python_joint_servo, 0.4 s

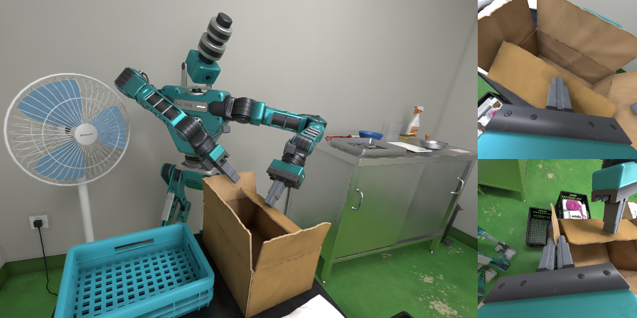R joints 108 -20 -119 67 -15 36 -96, 355 290 189, -25 66 -71, 66 65 37, 8. L joints 119 104 -124 114 -86 40 -17, 439 421 177, 69 -29 -66, -39 -92 0, 0. Torso joints 141. Camera 1011 465 481, -92 -23 -32, -27 96 9
right.servo_j([1.878, -0.341, -2.082, 1.168, -0.258, 0.626, -1.683])
right.gripper.move(0.008)
left.servo_j([2.082, 1.820, -2.170, 1.990, -1.501, 0.705, -0.303])
left.gripper.move(0.000)
torso.move(0.141)

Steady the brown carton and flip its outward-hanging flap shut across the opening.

right.servo_j([1.879, -0.341, -2.080, 1.166, -0.257, 0.631, -1.683])
left.servo_j([1.944, 1.741, -2.141, 1.973, -1.511, 0.592, -0.262])
torso.move(0.140)
